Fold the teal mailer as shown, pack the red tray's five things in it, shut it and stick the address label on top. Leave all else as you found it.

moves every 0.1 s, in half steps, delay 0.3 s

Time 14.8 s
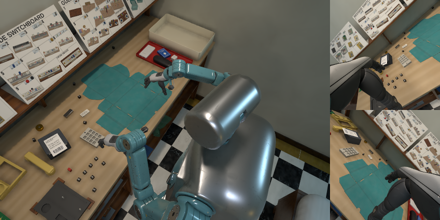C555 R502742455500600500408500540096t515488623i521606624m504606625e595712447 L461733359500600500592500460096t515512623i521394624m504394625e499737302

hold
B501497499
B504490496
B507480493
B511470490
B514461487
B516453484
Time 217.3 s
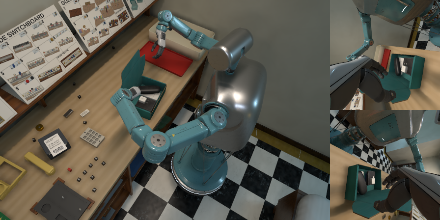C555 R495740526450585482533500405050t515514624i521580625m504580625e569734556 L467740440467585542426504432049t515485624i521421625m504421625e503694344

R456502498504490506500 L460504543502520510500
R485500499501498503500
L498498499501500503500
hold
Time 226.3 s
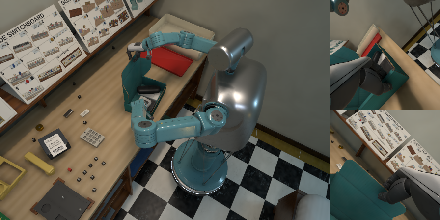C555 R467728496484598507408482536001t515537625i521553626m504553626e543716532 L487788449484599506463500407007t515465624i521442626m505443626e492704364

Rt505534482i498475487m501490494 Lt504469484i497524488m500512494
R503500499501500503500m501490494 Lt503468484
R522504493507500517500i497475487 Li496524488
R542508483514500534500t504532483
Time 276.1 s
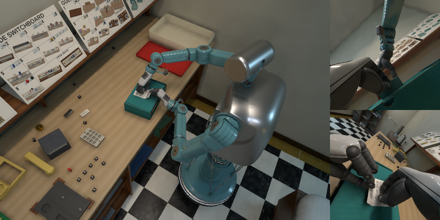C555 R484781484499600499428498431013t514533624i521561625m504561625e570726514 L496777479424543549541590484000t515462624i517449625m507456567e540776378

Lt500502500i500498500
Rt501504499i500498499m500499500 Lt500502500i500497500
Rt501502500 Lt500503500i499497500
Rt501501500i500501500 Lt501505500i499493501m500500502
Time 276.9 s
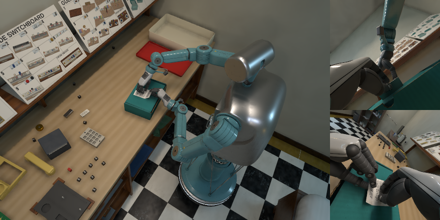C555 R484781484499600499428498431010t514534624i521559625m504560625e570726514 L497777479424543549540590484001t514466624i516445625m507456567e540776378

Rt502503500i500498500 L504502497m499500502
Rt502505499i500497500m500499500 L511502497m499500502e498500495
L514500494t500499500m500500502
Rt501504499 L517498493t500497499m500500502
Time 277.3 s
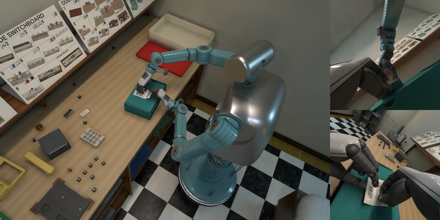C555 R484781484499600499428498431011t514534624i521561625m504560625e570726514 L497777479424543549540590484007t515470624i516440625m507456570e540776378

Rt500501500i500501500m500501500 L522498493t500496499m500500502
Rt499498501m500502501 L521498495t500495499
Rt499497501i500503501 L521498495t501495499
Ri500503501m500503501 L519498494t501494499
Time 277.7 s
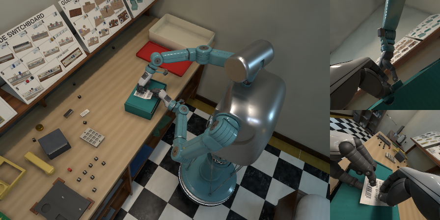C555 R484781484499600499428498430005t516537623i521557624m504558624e570726514 L498778478424543549540590484011t515473625i516439625m506456573e540776377

Rt498496501i500503501 L514498494t501496500
Lt500499500
hold
hold
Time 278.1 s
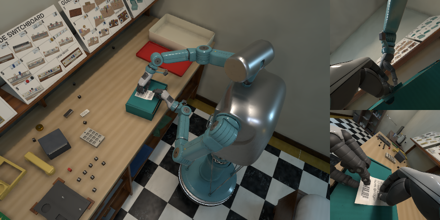C555 R484781484498600498428498430005t517538623i521558624m505558624e570727514 L502777476424543549540590484006t515469624i516439625m506456574e542777375

R504508500 L523504489
R508504497 L549504475t500501500
R509500496 L561502468t500497499i500504499m500500499
R507496495500498500500 L558504469500498500500t500499500i500501500m500500501e525510477
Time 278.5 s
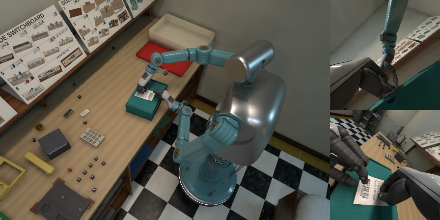C555 R484781484498600498428498431005t517538623i521558624m505559624e570727514 L503777476424543549540590484005t515468624i516439625m506456574e542777375

R500492496 L550512472t500497499i500503499m500501500e521506481
R492490494t500498501i500501500m500501501 L543522477t501494498i501506498m500500497
R486492493 L525540486t500501501i500499501m500501500
R480496494 L506556492i499497501m500500501
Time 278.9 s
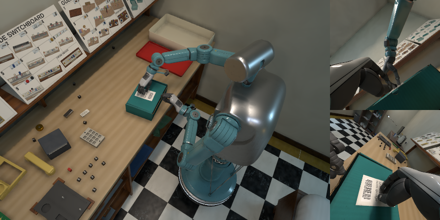C555 R486781483499600498429498430011t515534624i521561625m504561625e571727516 L516778469424543549541590484003t515466624i516441625m506456574e548780370

R474498493t500499500 L494556499
R471500494 L488546501
R471502494 L484526505
R475504496 L480510508
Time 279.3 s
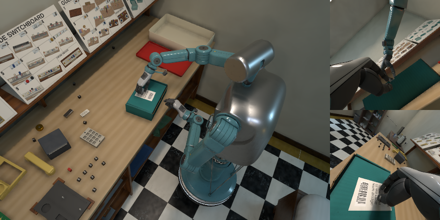C555 R483779481499600498429498430014t515533624i521561625m504562625e569726513 L520787466424543548541590484003t515466624i516441625m506457574e552781367

R474504498 L478504509
R480508499e470478408 L478502507
R494514495e484490443 L487500504
R501516498502500501500e499506493 L495500502
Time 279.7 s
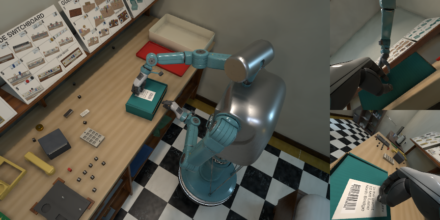C555 R477780480499600498429498430014t515532624i521561625m504562625e564724502 L516792468424543549541590484004t515467625i516440625m506457574e551781369

R507514499e515520550
R518514496 L497502501i500498501
R530514490
R539514486t503498501 Li499497501
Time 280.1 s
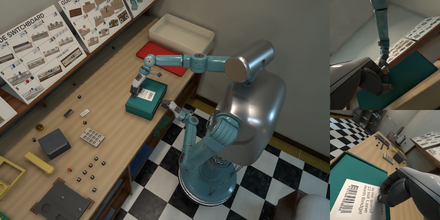C555 R475781479498600498429497430014t514532624i521561625m504562625e560722491 L514792468424543549541590484003t515467625i516441625m506457574e550780370

R541514485t504497501
R543514486m499500500 Li499496501
R546512485t504496501
R547512483t504495502
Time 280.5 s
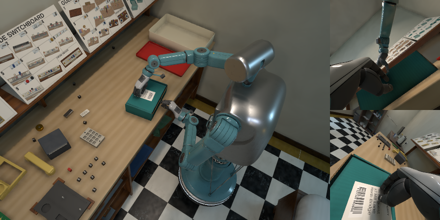C555 R480781478497600499429498430012t513535623i521561625m504561625e566725507 L514792468424543549541590484003t515467625i516441625m506457574e550781370

R544512484 Li499495501
R544512484t503495502
R542510488m501500500e521496529
R526498498t503494501 Li499495501
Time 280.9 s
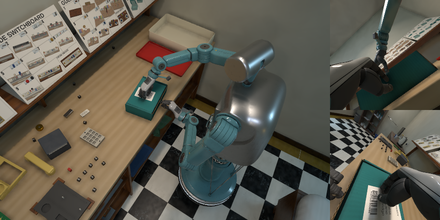C555 R489781474497600499429497430012t515534624i521561625m504561625e572726517 L515792469424543549541590484003t515467625i516441625m506457574e550781370

R504486509499500497500t503494501 Li499494501
R475486527t500498500
R454494546t498502499
R443500554t497503499
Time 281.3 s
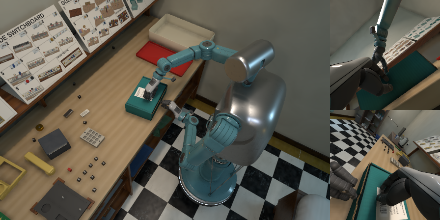C555 R496781473498600499429498430016t517530625i521561625m504561625e576725523 L514793468424543549541590484004t515467625i516440625m506456574e550780370

R441500553t498503499
R449504546
R460508538t500501500
R477516522
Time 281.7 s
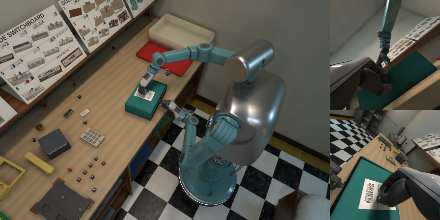C555 R486779482499600498429498430015t516531624i521561625m504561625e572725517 L514792469424543548541590484004t515467625i515439626m506456574e550780370

R494520508
R512514499 Li500497500
R529514492
R540514487e540512572
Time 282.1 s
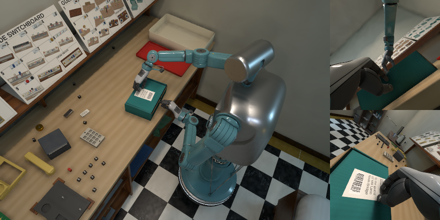C555 R479781488499600498429498429014t516532624i521561625m504561625e564724504 L514792468424543549541590484005t515467625i515438626m506456574e550780370

R544514484
R544512484t503496501 Li499499501
R546512485t503496502
R546512485t503495502m499501501 Li499500501
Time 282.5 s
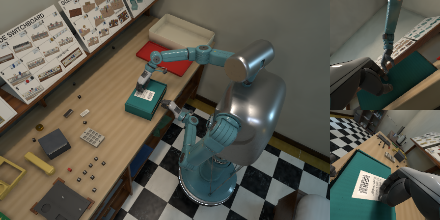C555 R484781486498600499429498430011t513535623i521561625m504561625e569725513 L514792468424543549541590484005t515467625i516438625m506456574e550780370

R546512485t503495502
R544512484
R541512485t504494501
R530512490m501499499 Li500500499
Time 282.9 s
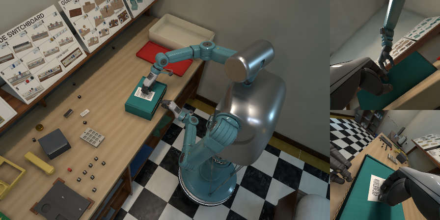C555 R493781483498600499429498430012t514535624i521561625m504562626e576726523 L514792468424543549541590484005t515467625i515438626m506456574e550781370

hold
hold
hold
hold
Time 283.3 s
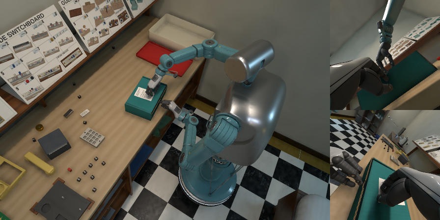C555 R499781481498600499429498430014t516532624i521561625m504561625e580726528 L514792468424543549541590484004t515467625i515439626m506456574e550781370

Li500500501
L502500501
Rt502497501
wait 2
R504486500e501486507 L514490489e498500490
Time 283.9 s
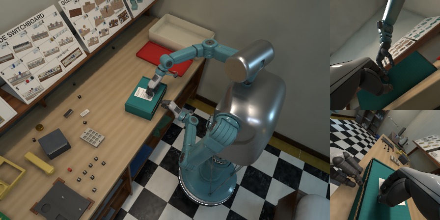C555 R499781481498600499429498430014t516532624i521561625m505561625e580726528 L514792469424543549541590484004t515467625i516439626m506456574e550781370

R508464506t502495501i500502500m500502500 L524480472t500501500i500499500
R518456530t499499500 L508472446t500502500i500498500
R534466556t498499499i500503500m500503500 L483464424t500501500i500499500
R543474574m500503500 L470460415t500503500i499496500
R547480580i500502500 L468458414t500501500i499499500e468464414
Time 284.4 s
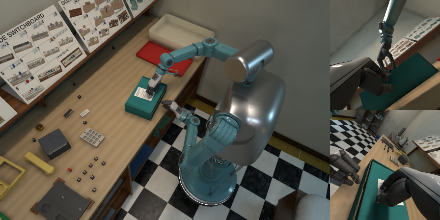C555 R500779481499600499429498429016t517530625i521561625m505561625e581723529 L516791467424543549541590484004t515467625i516439626m506456574e550781367

R549482584t499498500i500503500m500503500e560488542 L470458413t500505500i499495500e467456416
R549482584t500497500i500503500m500503500e560486537 L469458412t500501500i500499500e473448417
R549482584t500496500i500504500m500504500e561490531 L469458412t500505500i500494500e478440417
R546484577e554494526 L471460420e480438425
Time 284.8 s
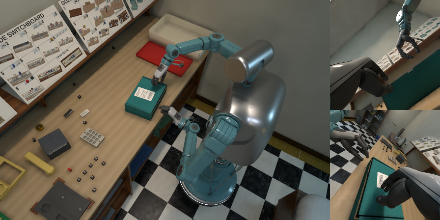C555 R508771495498600499429498430021t516528624i521565625m504565625e592721539 L512782448424544549541590484008t515470625i515437626m506456574e545775349

R529490549 L482476452
R509496518 L492492485
hold
R498500499 L500502500
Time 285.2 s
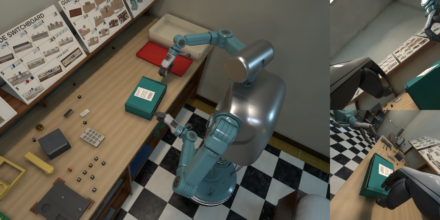C555 R518768511498600499429498430028t515525624i521568625m504568625e605719546 L506774431424544549541590484013t515473625i515433626m506456574e540762330

hold
hold
hold
hold
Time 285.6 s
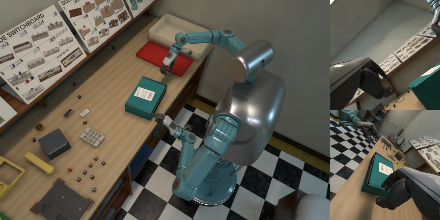C555 R520767516498600499429498430030t515524624i521569625m504569625e606718546 L505772427424543549541590484017t515475625i515431626m506456574e539761329

hold
hold
hold
hold
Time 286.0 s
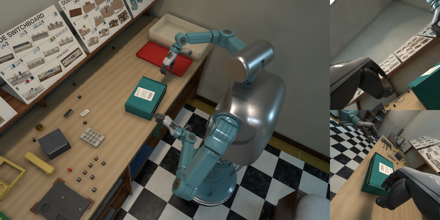C555 R520767516499600499429498430030t515524624i521569625m504569625e606718546 L505772427424543548541590484017t515475625i515431626m506456574e539761329

hold
hold
hold
hold
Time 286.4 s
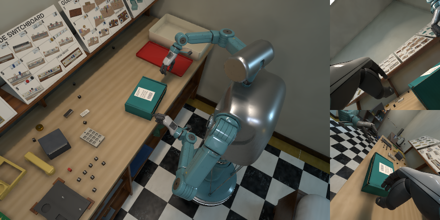C555 R520767516499600499429498430030t515524624i521569625m504569625e606718546 L505772427424543548541590484017t515475625i515431626m506456574e539761329

done
